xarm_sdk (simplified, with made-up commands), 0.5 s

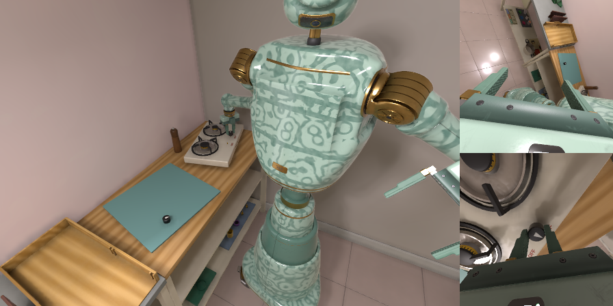R -197 -588 88, 1 0 -100, -95 31 -1, 32. L 260 368 464, 53 -52 -67, -31 -85 41, 110. Base. Camera 686 335 842, -56 -59 -58, -70 71 -6
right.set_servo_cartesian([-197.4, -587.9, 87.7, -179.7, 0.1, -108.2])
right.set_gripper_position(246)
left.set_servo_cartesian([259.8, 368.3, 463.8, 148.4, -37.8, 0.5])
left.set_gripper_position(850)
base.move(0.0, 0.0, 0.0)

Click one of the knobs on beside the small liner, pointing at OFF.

right.set_servo_cartesian([-197.6, -589.8, 70.0, -179.7, -0.1, -108.2])
right.set_gripper_position(169)
left.set_servo_cartesian([260.0, 368.6, 463.7, 148.4, -37.8, 0.5])
